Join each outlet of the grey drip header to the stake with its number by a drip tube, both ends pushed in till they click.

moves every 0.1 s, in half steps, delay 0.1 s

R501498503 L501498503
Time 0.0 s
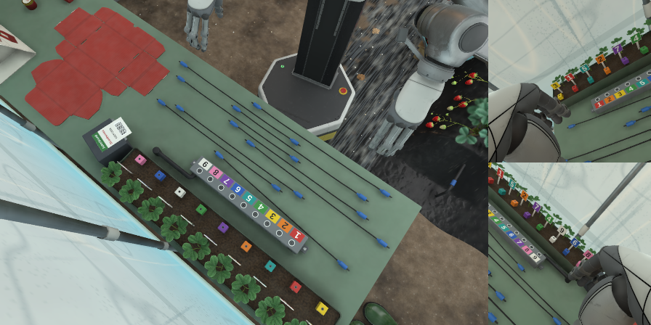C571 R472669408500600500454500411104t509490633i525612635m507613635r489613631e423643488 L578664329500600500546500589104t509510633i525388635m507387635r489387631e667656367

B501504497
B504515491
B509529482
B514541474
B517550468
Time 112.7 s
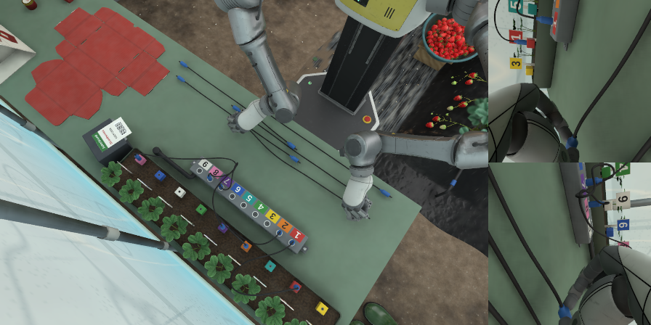C571 R484739373446571545436500424004t517532622i520557624m507547576r489543568e494630405 L586740290555571456563500578000t518460622i519435624m507453571r489455563e639645311

L499498502
R501496507m500500498r500501498 L500496504
R503486515499500502500 L504484513497498501500
R507476526496502503500 L509472527496498503500
R516468547493504505500 L516464551493494505500
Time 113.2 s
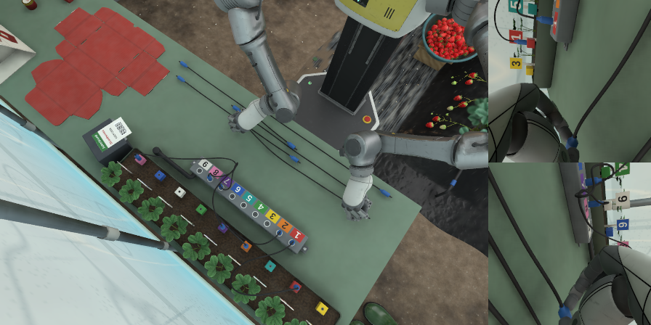C571 R485738374446571545435499424004t517532622i519557624m507547573r489544564e494628405 L587738291555570456562501579000t518460622i519435624m507453572r489455564e640644311

R524466567489506508500e503488504 L525462574489490508500e498504499
R525474578486506511500t501505499m500500499r500501500e504490500 L529472587486488511500t500496499i500505498e488518501
R526488581486506511500i501495497r500501499e508504493 L530486590484488510500t501495498i501506497m500500499r500500499e477538501
R528504582486506511500t500506499i501494497m500501498r500501498e509528487 L527506591485488508500t501494498i501507497m500499498e454544501
R528520580487506511500t500507499m500501497r500501498 L526524590487488507500t501493498m500499497r500499498e384502510
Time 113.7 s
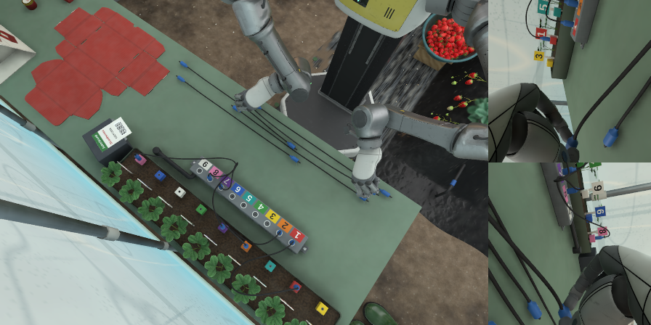C571 R491732392442572539433485427004t517532622i520556624m507547572r489545564e495627405 L594731311553571453554515583000t518460622i519435624m507453572r489455563e636649311

R523536573489506508500t501508498i502493496r500501498 L523542582488490505500i501508497r500499498e337482524
R519548564493504505500t501509498i502492496m500500498r500501498 L520548566489492503500t501492497m500500498r500499498e342496535
R514544543495502504500t500507498i501493496m500500498 L515544546495494502500t501492497e399516529
R510528523t500504499i500495498m500500499 L510530523t501492497e452520518
R504520509502502501500i500496498m500500501r500499501 L507522508500498500500e482518509
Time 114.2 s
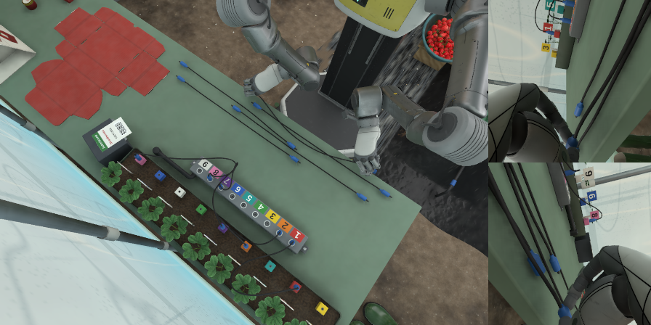C571 R496742407439572535432476431004t517532622i520556624m507548568r489547561e497642401 L599742327552569450548524584000t518460622i518435624m507452568r489453561e607651318

R500518500m500500503r500499502 L501520503t501495498i501506498e492512503
R498520499r500499503 L496520500t500497499i500504499m500500501r500500501e491512504
R496516498m500499502 L496516498m500500502r500501502e497508501
R498512499 L498512499i501504498m500500503
R498510499 L500510500r500501502
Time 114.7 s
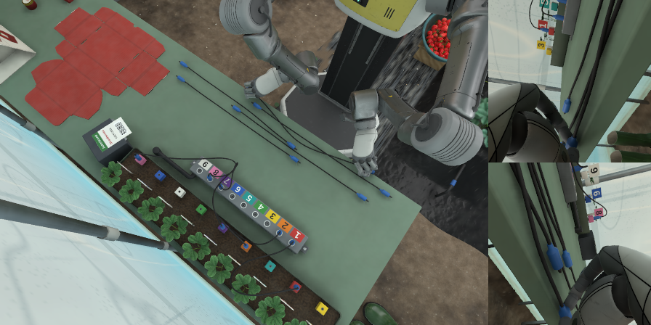C571 R496746407439571536431476432004t517532622i520556624m507548571r489545564e497646401 L599747327552569450548524584001t518460622i518435624m507452570r489454562e605654318

R498510499t501506499i501495498 L498508499t500495499i501506498
Rm499501499r500500499 Li501507498m500500499r500500499
Rt500507498i501493497m500501498r500501498 Lt500494498m500500498r500499498
Rt500508498m500501497r500501497 Lt501493498i502508497m500500498
R498506499t501509498i502492496 Li502509497m500500498r500499499
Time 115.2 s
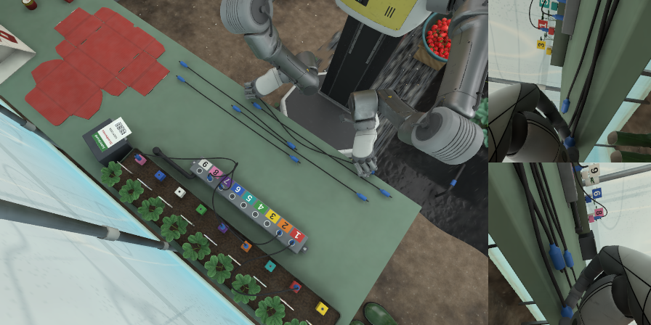C571 R496747407439571536431476431004t517532622i520557623m507548570r489546562e497646401 L599747327552569450548525584000t518460622i518434624m507452570r489454562e605654319

R499500502500500500500t501509498 Lt501493498
R501494503t501509498 Lr500500499
R510492503500502500500t501508498
R517492502500504500500t500507499i500493497m500500499
R512502499500504500500t501505499i500495498
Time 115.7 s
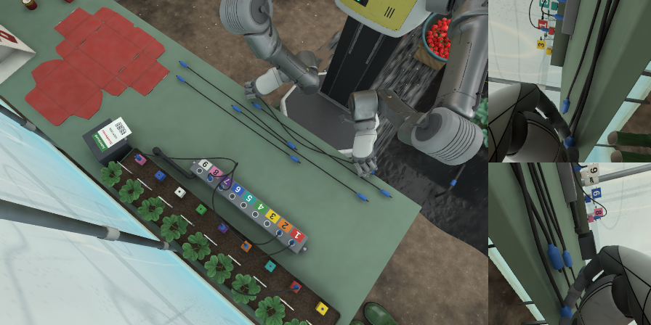C571 R498746407440571536431476432004t517532622i521557623m507548568r489546561e498646400 L599747327552569450548525584000t518460622i518434624m507452568r489454560e605654318

R503510499t501504499i500496498m500500502r500500501
R498514499m500499503r500499502
R498516499m500499503
Rt501505499i501495499r500499502
R499514497t501506499i501494499r500500501
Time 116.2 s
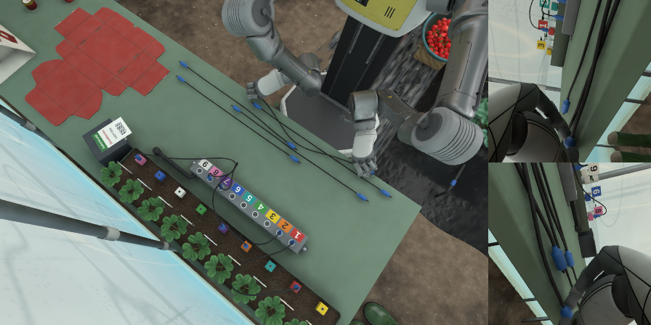C571 R498747407440571537430475433004t517532622i520557622m507547571r489545563e498647400 L599747327552569450548525584000t518459622i518434624m507452568r489454560e605654319

Rt501507498i501493498m500501499r500501499
Rt501508498m500501498r500501498
R498512499t501509497i502492497r500501498
R500504500500500500500t501509497m500500498
R499494502502508501500t501509497r500500499
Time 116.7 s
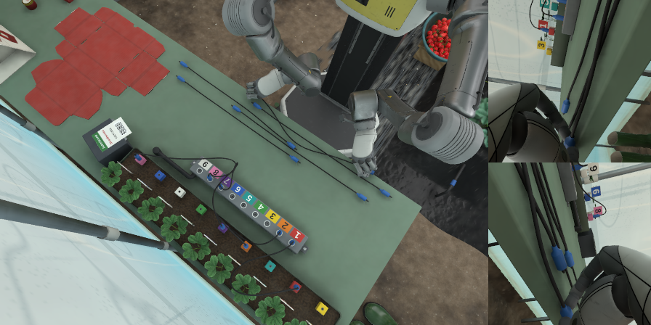C571 R498747407440571537430475433004t517532622i520557623m507548569r489546561e498647400 L599747327552569450548525584000t518459622i518434624m507452568r489454560e605654319

R489492503510544507500t501509498i501492497e498504504
R483496502518578514500e496514503
R489504499513560509500t501508498e496518503
R496510498505524503500t501508498i501491496e503516499
R498512499t501508498e503512499
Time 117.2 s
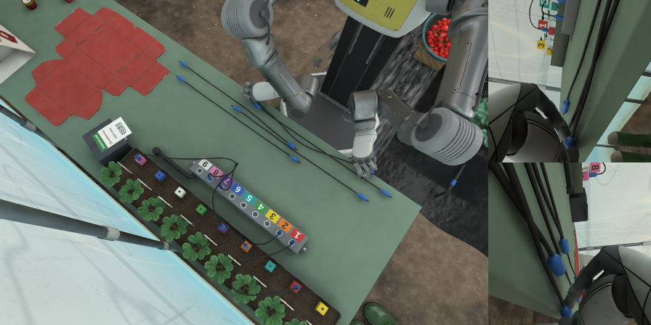C571 R497746408456563564411474463004t517532622i521557624m507548568r489546561e498650400 L598747327552569450548525584000t518460622i518435624m507452568r489454560e605654318

R498518499
Rt501509498
hold
hold
R495498497498500499500t501515495i502486492m500500501r500500501 L494490499502500501500t501487495i503516493m500500501r500500501
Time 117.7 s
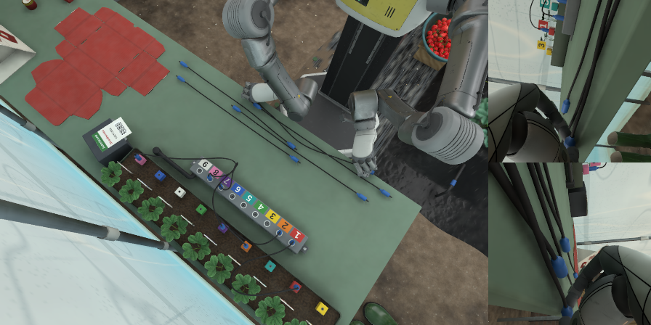C571 R496746408456562564410474464004t517532622i521557623m507548568r489546561e498650401 L599747327552569450548525584000t518459622i518434624m507452568r489454560e605654319

R490474493495500497500t503524491i504478486 L487470495502500505500t503478490i505523487
R481434481487500495500t503527489i505476483e491474504 L473428486506498514500t502477489i504524486e526420489
R474406473478500491500t502522492i504480487m500501499r500500499e463394533 L466396483509498522500t502482492i504518490m500499499r500500499e545386487
R476416476479502489500t502518493i504483489 L469408486508500520500t501487495i502513494m500499498r500499498e545400492
R482444482484502492500t502519493i504482489 L477440493506500514500t501489496i500512494e533434497
